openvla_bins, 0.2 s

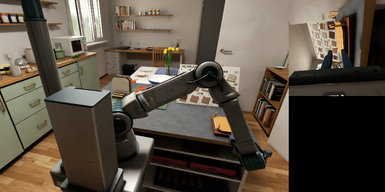R 449 178 799, 25 -25 94, -5 96 27, 24. Base. Camera 560, -1 -91 -42

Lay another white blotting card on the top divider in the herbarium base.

101 113 127 121 103 140 55 128 128 128
